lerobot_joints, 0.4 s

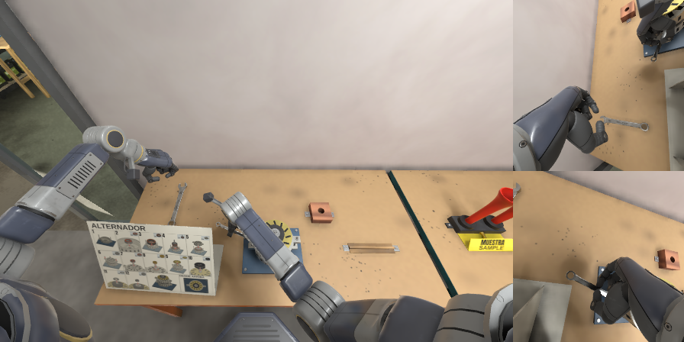R joints -44 25 4 68 -10 -82 68, 421 86 119, -33 28 -90, 83 -37 -42, 0, tips 18 35 107, 19 55 107, 6 45 62, -10 43 56, -22 42 50. L joints 59 66 -79 74 76 -70 -47, 547 330 273, -1 25 -97, -58 79 21, 8, tips 18 -31 106, 18 -64 108, 6 -44 74, -10 -41 66, -22 -39 60. Torso joints 831. Base. Head 0 50. Camera 111 3 838, 64 0 -77, 0 -100 0
{"right_j1.pos": -43.6, "right_j2.pos": 24.6, "right_j3.pos": 4.2, "right_j4.pos": 67.8, "right_j5.pos": -10.3, "right_j6.pos": -81.8, "right_j7.pos": 67.6, "right_grip.pos": 0, "right_thumb_x.pos": 17.8, "right_thumb_y.pos": 34.6, "right_thumb_z.pos": 107.1, "right_index_x.pos": 19.5, "right_index_y.pos": 54.7, "right_index_z.pos": 107.5, "right_middle_x.pos": 6.5, "right_middle_y.pos": 45.4, "right_middle_z.pos": 62.2, "right_ring_x.pos": -9.9, "right_ring_y.pos": 43.4, "right_ring_z.pos": 55.9, "right_little_x.pos": -22.3, "right_little_y.pos": 42.0, "right_little_z.pos": 50.4, "left_j1.pos": 59.0, "left_j2.pos": 66.1, "left_j3.pos": -79.2, "left_j4.pos": 73.9, "left_j5.pos": 76.3, "left_j6.pos": -69.9, "left_j7.pos": -47.2, "left_grip.pos": 8, "left_thumb_x.pos": 17.8, "left_thumb_y.pos": -31.0, "left_thumb_z.pos": 106.0, "left_index_x.pos": 17.7, "left_index_y.pos": -63.7, "left_index_z.pos": 108.2, "left_middle_x.pos": 6.3, "left_middle_y.pos": -43.6, "left_middle_z.pos": 73.8, "left_ring_x.pos": -9.8, "left_ring_y.pos": -40.6, "left_ring_z.pos": 65.6, "left_little_x.pos": -21.5, "left_little_y.pos": -38.7, "left_little_z.pos": 59.6, "t1.pos": 830.9, "forward.pos": 0.0, "left.pos": 0.0, "turn_left.pos": 0.0, "pan.pos": 0.1, "tilt.pos": 49.9}

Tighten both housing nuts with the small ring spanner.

{"right_j1.pos": -43.8, "right_j2.pos": 24.9, "right_j3.pos": 4.6, "right_j4.pos": 67.2, "right_j5.pos": -11.0, "right_j6.pos": -82.1, "right_j7.pos": 70.2, "right_grip.pos": 0, "right_thumb_x.pos": 18.8, "right_thumb_y.pos": 40.9, "right_thumb_z.pos": 103.5, "right_index_x.pos": 19.3, "right_index_y.pos": 50.9, "right_index_z.pos": 106.1, "right_middle_x.pos": 6.5, "right_middle_y.pos": 45.4, "right_middle_z.pos": 62.2, "right_ring_x.pos": -10.0, "right_ring_y.pos": 43.6, "right_ring_z.pos": 55.8, "right_little_x.pos": -21.9, "right_little_y.pos": 42.1, "right_little_z.pos": 50.3, "left_j1.pos": 59.0, "left_j2.pos": 66.1, "left_j3.pos": -79.2, "left_j4.pos": 73.9, "left_j5.pos": 76.3, "left_j6.pos": -69.9, "left_j7.pos": -47.2, "left_grip.pos": 8, "left_thumb_x.pos": 17.7, "left_thumb_y.pos": -30.8, "left_thumb_z.pos": 106.0, "left_index_x.pos": 17.7, "left_index_y.pos": -63.4, "left_index_z.pos": 108.1, "left_middle_x.pos": 6.2, "left_middle_y.pos": -43.9, "left_middle_z.pos": 73.7, "left_ring_x.pos": -9.8, "left_ring_y.pos": -40.6, "left_ring_z.pos": 65.2, "left_little_x.pos": -21.3, "left_little_y.pos": -38.7, "left_little_z.pos": 59.6, "t1.pos": 830.9, "forward.pos": 0.0, "left.pos": 0.1, "turn_left.pos": 0.0, "pan.pos": 0.1, "tilt.pos": 49.9}
